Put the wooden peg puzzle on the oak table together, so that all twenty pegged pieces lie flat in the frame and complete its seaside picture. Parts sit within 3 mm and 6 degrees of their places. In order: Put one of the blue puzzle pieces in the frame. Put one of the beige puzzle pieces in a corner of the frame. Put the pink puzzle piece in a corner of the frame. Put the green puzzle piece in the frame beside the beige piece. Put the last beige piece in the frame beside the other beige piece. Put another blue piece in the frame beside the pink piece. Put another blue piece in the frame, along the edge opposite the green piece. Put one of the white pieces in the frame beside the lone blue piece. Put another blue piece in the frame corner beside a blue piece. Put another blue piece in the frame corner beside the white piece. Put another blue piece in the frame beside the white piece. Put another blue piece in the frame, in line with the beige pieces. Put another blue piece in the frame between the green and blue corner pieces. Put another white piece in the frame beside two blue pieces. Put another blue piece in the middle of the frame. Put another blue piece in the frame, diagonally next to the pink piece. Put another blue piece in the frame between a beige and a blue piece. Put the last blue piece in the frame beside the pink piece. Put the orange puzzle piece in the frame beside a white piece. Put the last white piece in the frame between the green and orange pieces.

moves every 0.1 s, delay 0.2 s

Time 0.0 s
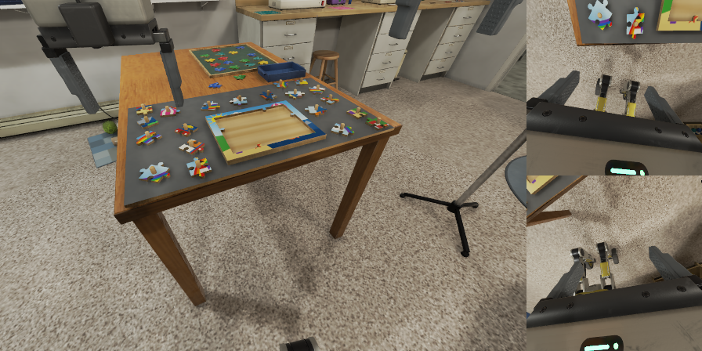C544 R552514323500600500599500517110e596477268 L453537325500600500599500517110e404493273 E490544

hold
B500500497
B501500489
B502500478
R501500500 B503500467
L501500500 B504500457
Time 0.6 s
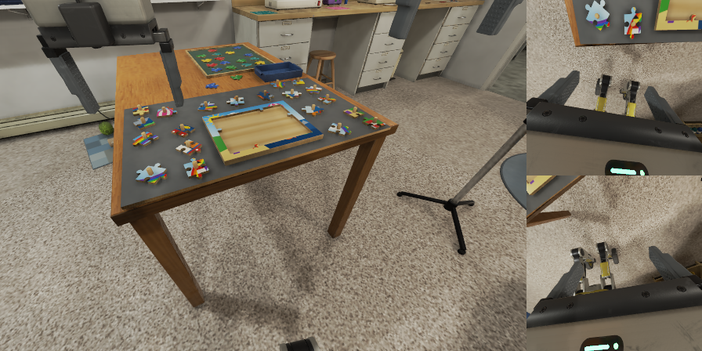C544 R552514323500600500599500517110e595477269 L453537325500600500599500517110e404493272 E490544

B505500447
L501500501 B505500439
R501500500 B506499433
L501500500 B506499428
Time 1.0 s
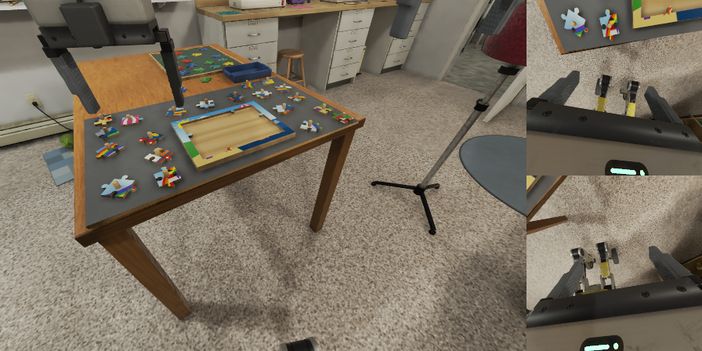C544 R553514323500600500599500517110e595477270 L453537325500600500599500517110e403493270 E490544

B507499424
B507500421
B507500420
B506500421
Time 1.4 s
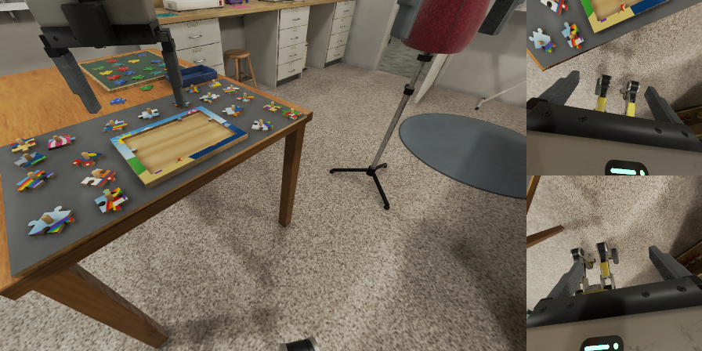C544 R553514323500600500599500517110e594477270 L453537325500600500599500517110e403493270 E490544

B506499424
B506499428
B506500434
B506500441
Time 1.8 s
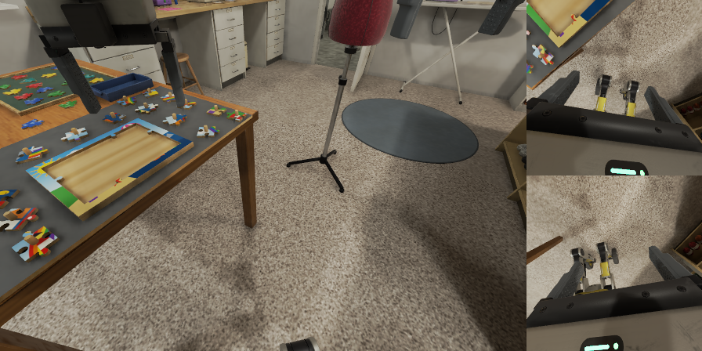C544 R553514323500600500599500517110e595477270 L453537325500600500599500517110e403493270 E490544

B505500449
B504500457
L499500499 B502500467
R499500500 B502500479
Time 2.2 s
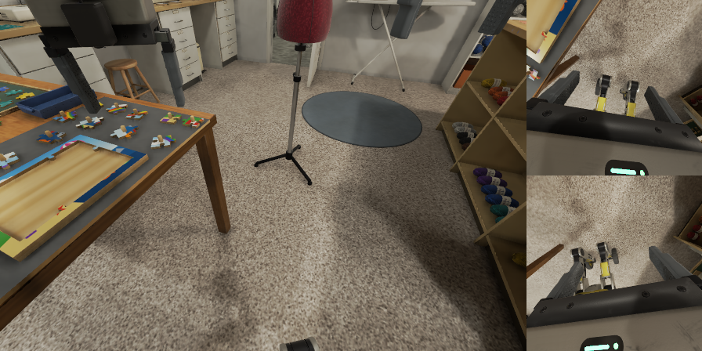C544 R553514323500600500599500517110e596477268 L453537325500600500599500517110e405493273 E490544

L499500500 B501500490
L499500500 B505500498
R499500500 B514500501
B527500500
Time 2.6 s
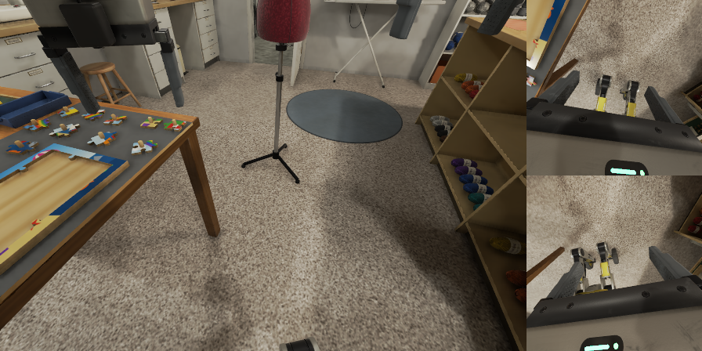C544 R553514323500600500599500517110e596477268 L453537325500600500599500517110e405493272 E490544

B540500500
B550500500
B557500500
B562500499
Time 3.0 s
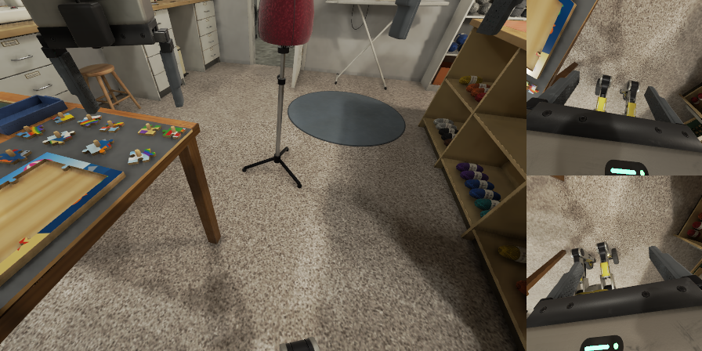C544 R552514323500600500599500517110e596477265 L453537325500600500599500517110e405493270 E490544

B564500499
B563500500
L500500500 B558500500
B551500500
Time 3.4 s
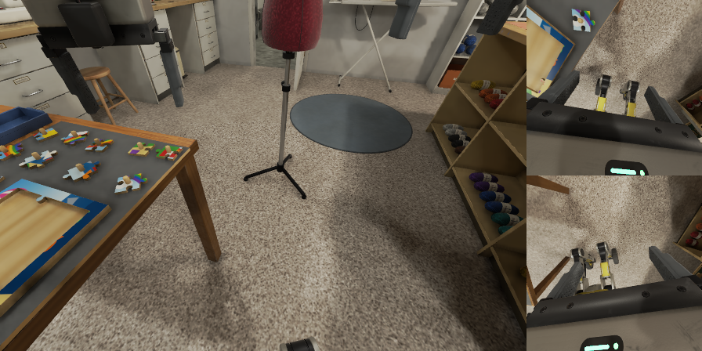C544 R552514323500600500599500517110e596477264 L453537325500600500599500517110e405493269 E490544

B542500500
B531500500
B518500500
B506500501
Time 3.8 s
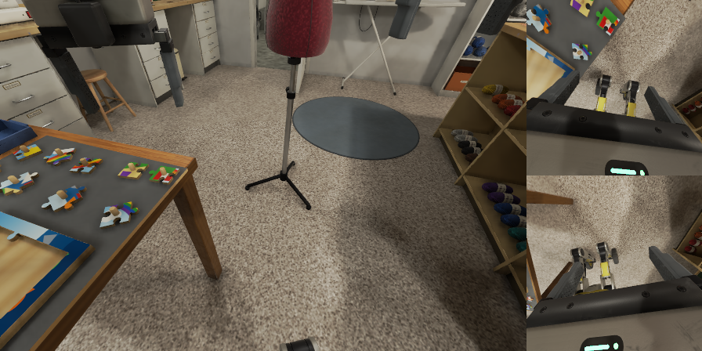C544 R552514323500600500599500517110e596477266 L453537325500600500599500517110e405493271 E490544

B501500506
B501500514
B504500524
B507500533
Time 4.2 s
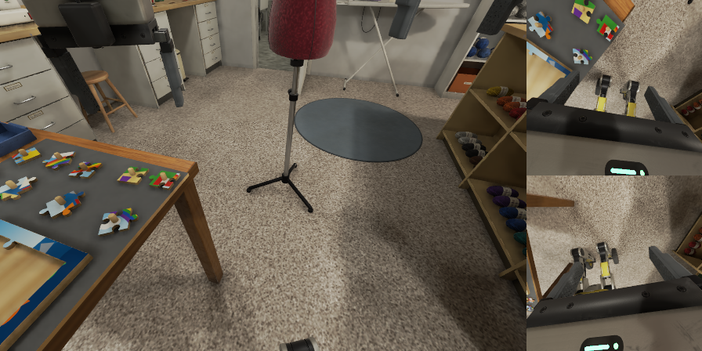C544 R552514323500600500599500517110e596477268 L453537325500600500599500517110e405493273 E490544

R499500501 L499500500 B508500541
B509500549
R499500500 B510500557
L499500500 B512501563
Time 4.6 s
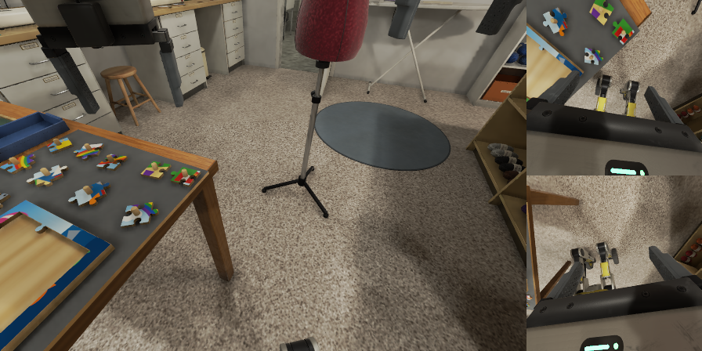C544 R552514323500600500599500517110e596477266 L453537325500600500599500517110e405493274 E490544

B513501568
B513501573
B514501577
L500500499 B514501580
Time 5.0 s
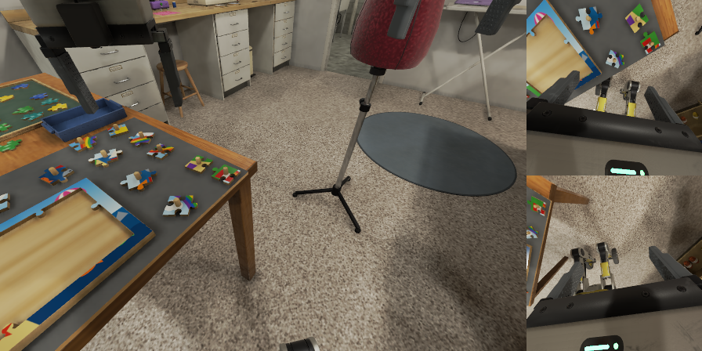C544 R552514323500600500599500517110e597477265 L452537325500600500599500517110e406493274 E490544

B514501581
R499500500 B514501582
B515501582
B515501581
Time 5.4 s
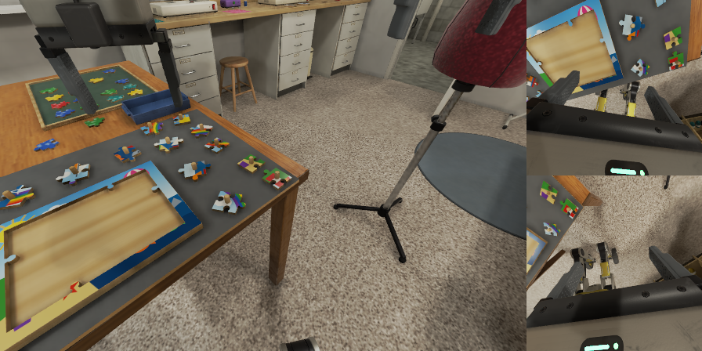C544 R552514323500600500599500517110e597477264 L452537325500600500599500517110e406493275 E490544

B514501578
B513501574
B512501569
B511501564
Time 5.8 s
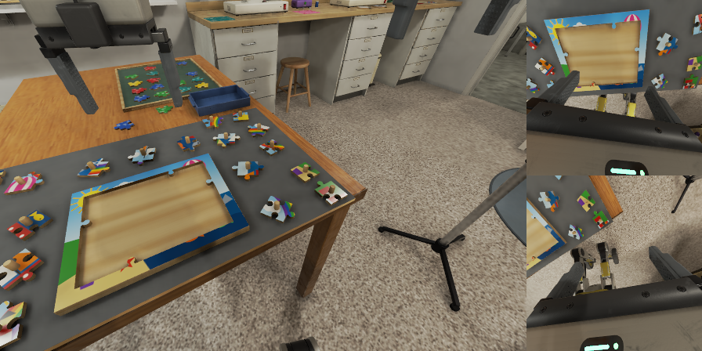C544 R552514323500600500599500517110e597477265 L452537325500600500599500517110e406493274 E490544

R501500499 B510501559
B509500552
B508500544
R501500500 L501500501 B507500535
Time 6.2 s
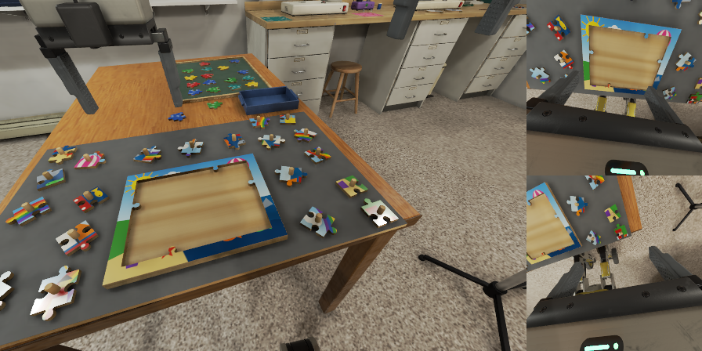C544 R552514323500600500599500517110e596477266 L452537325500600500599500517110e405493274 E490544

B505500526
B503500517
R501500499 L501500500 B501500509
L501500500 B507500502
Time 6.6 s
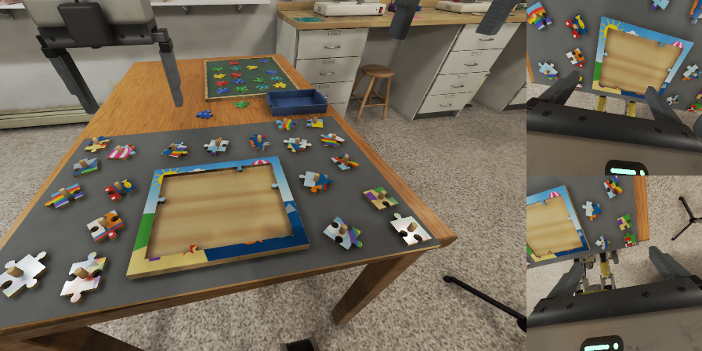C544 R552514323500600500599500517110e596477267 L453537325500600500599500517110e405493273 E490544

R501500500 B519500500
B532500500
B537500500
B530500500
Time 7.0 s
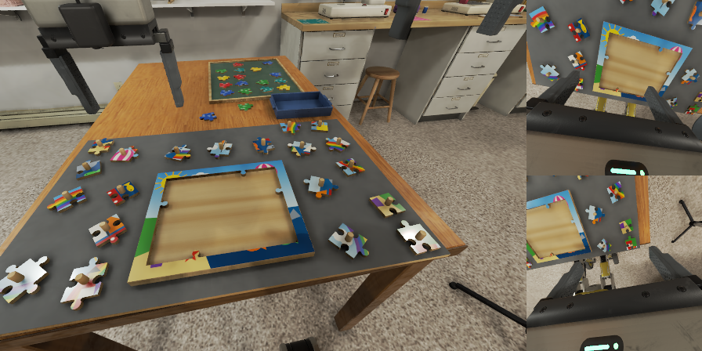C544 R552514323500600500599500517110e596477266 L453537325500600500599500517110e405494271 E490544

B514500500
hold
hold
hold
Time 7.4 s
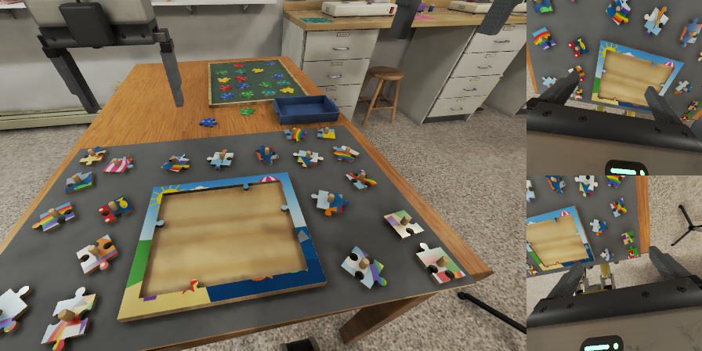C544 R552514323500600500599500517110e596477268 L453537325500600500599500517110e405493272 E490544

hold
hold
E501502
E512517
E529539
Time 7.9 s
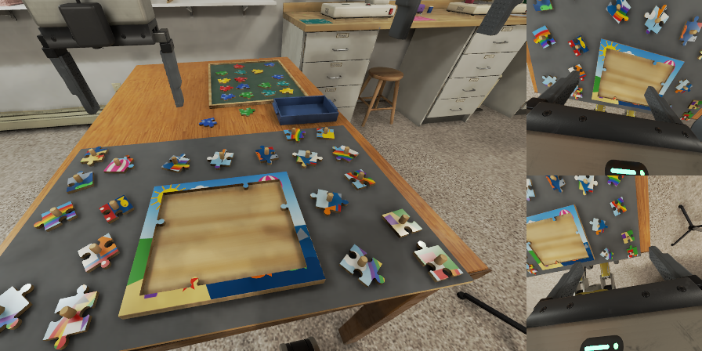C544 R552514323500600500599500517110e596477268 L453537325500600500599500517110e404493273 E490544

E542555
E539551
hold
hold
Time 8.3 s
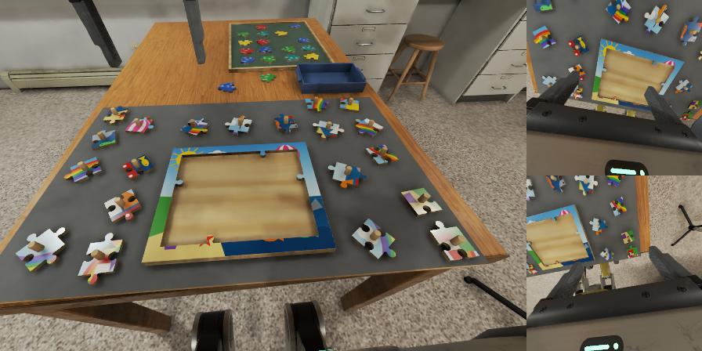C553 R563511318500600500600500505110e600474258 L465534332500600500600500505110e410490285 E496553

hold
hold
hold
hold
hold
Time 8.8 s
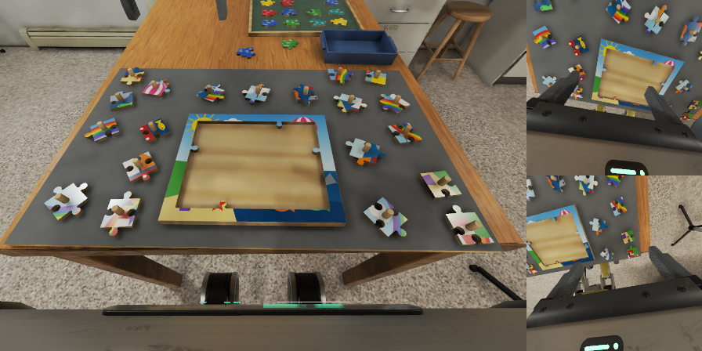C557 R568509315500600500600500499110e601472253 L471532335500600500600500499110e414489292 E500557

R500499500 L500499500
R500495500e500495500 L500495500e500495500
R500488500e500488500 L500488500e500488500
R500482500e500482500 L500482500e500482500
R500477500e499479500 L500477500e501479500
R500474500e498478500 L500474500e501478500
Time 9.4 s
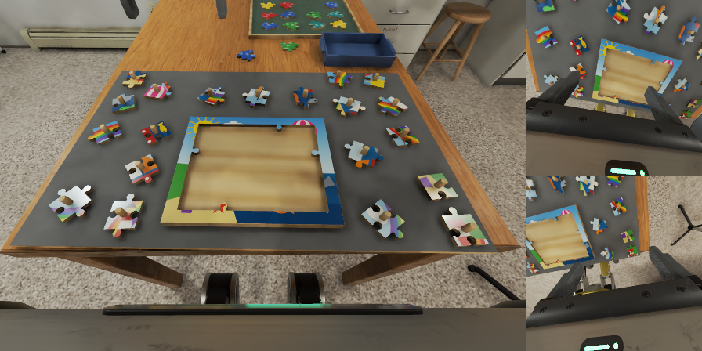C557 R568509315500600500600500499110e601473253 L471532335500600500600500499110e414490292 E500557

R500476500e499478500 L500476500e501478500
R500479500e500479500 L500479500e500479500
R500481500e500479500 L500480500e500479500
R500480500e500480500 L500480500e500479500
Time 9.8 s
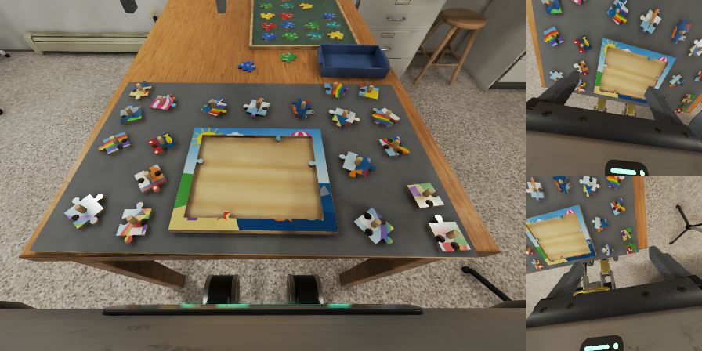C557 R568507315500600500600500499110e600472253 L471530335500600500600500499110e414488292 E500557

R500479500e500480500 L500480500e500480500
R500480500e500480500 L500480500e500480500
R500480500e500480500 L500480500e500480500
R500481500e500480500 L500480500e500480500
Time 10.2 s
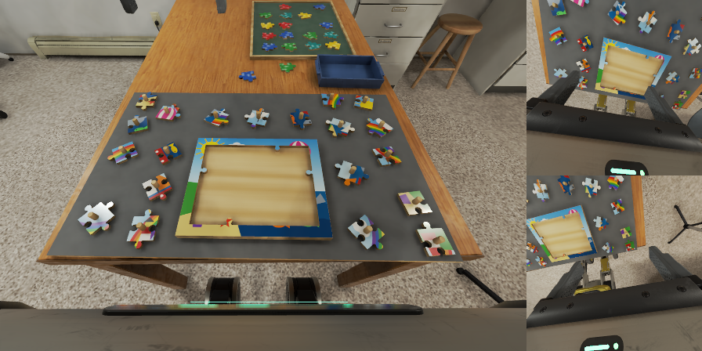C557 R568507315500600500600500499110e600473253 L471530335500600500600500499110e414489292 E500557

R500481500e500480500 L500480500e500480500
R500481500e501480500 L500481500e500480500
R500480500e500480500 L500481500e500480500
R500481500e501480500 L500482500e499481500
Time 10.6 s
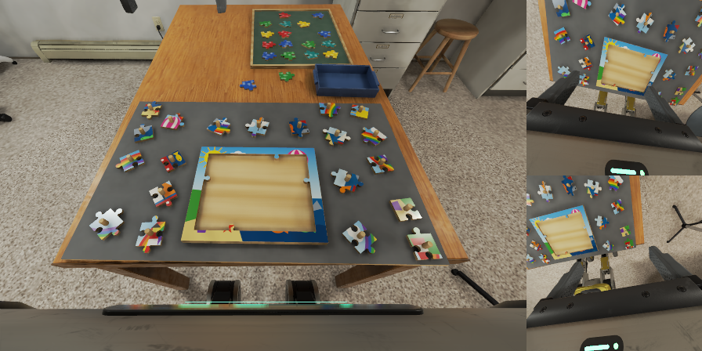C557 R568507315500600500600500499110e600473253 L471530335500600500600500499110e414489292 E500557

R500486500e502481500 L500486500e498482501
R500493500e502489500 L500493500e499489501
hold
L500500500
